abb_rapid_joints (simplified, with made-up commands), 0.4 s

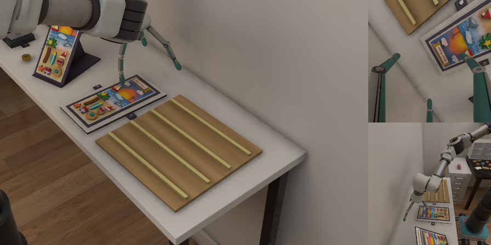R joints 62 -9 -98 60 53 -70 -45, 601 196 59, 22 1 -97, -54 84 -11, 175, tips 0 -96 200, 84 49 199, -83 48 200. Torso joints 532. Base. Camera -70 -912 925, 45 62 -65, 81 -59 0
MoveAbsJ [61.6,-9.1,-97.8,59.6,53.4,-70.1,-45.2], v10, fine, tool0;
g_MoveTo 174.9;
Set_thumb [0.0,-96.4,199.7];
Set_index [83.6,48.7,199.5];
Set_middle [-83.5,48.2,199.7];
Set_torso [532.3];
Set_base [0.0,0.0,0.0];

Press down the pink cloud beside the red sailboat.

MoveAbsJ [60.6,-17.7,-98.2,44.0,55.9,-66.1,-51.3], v200, fine, tool0;
Set_index [83.4,48.4,199.6];
Set_middle [-83.7,48.4,199.5];
Set_base [0.0,0.3,0.0];
